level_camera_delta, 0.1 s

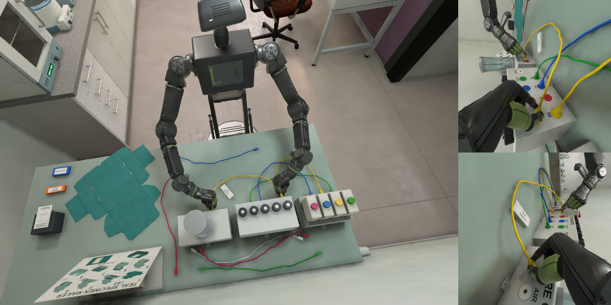R -171 1121 209, 17 76 -62, 97 -1 25, 0, tips 15 37 124, 16 58 125, 7 45 62, -10 43 55, -22 42 51. L 182 1067 259, 8 72 -69, 100 -2 9, 0, tips 19 -37 124, 16 -58 126, 6 -45 63, -10 -43 56, -22 -42 51. Base. Camera 1175, -7 91 42, 100 7 0

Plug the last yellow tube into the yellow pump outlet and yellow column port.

R500500496499500500501t502524490i505475489m500500500r500500500l500500500 L503500496499499500500t500475489i506530486m500500500r500500500l500500500 B500500500
